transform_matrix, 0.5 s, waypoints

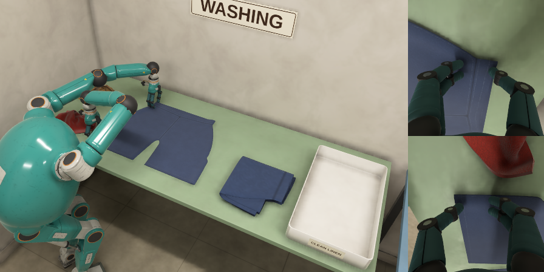R 304 137 31, 0 0 -100, 90 44 0, 45, tips 0 -32 145, 12 30 146, -12 30 146. L 711 209 26, 0 -1 -100, 90 44 0, 45, tips 0 32 145, 12 -31 147, -12 -31 147. Base. Camera -134 -1334 1297, 47 59 -66, 80 -60 3
right matrix: -0.444 0.896 -0.002 0.304 0.896 0.444 -0.004 0.137 -0.003 -0.003 -1.000 0.031; gripper: 0.045; thumb: 0.000 -0.032 0.145; index: 0.012 0.030 0.146; middle: -0.012 0.030 0.146
left matrix: -0.440 0.898 0.000 0.711 0.898 0.440 -0.010 0.209 -0.009 -0.005 -1.000 0.026; gripper: 0.045; thumb: 0.000 0.032 0.145; index: 0.012 -0.031 0.147; middle: -0.012 -0.031 0.147
base: 0.000 0.000 0.000

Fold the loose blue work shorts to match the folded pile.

right matrix: -0.448 0.894 -0.002 0.304 0.894 0.448 -0.007 0.137 -0.005 -0.004 -1.000 0.016; index: 0.012 0.031 0.147; middle: -0.012 0.031 0.147
left matrix: -0.441 0.898 0.002 0.711 0.898 0.441 -0.009 0.209 -0.009 -0.002 -1.000 0.012; thumb: 0.000 0.031 0.146; index: 0.012 -0.030 0.147; middle: -0.012 -0.030 0.147
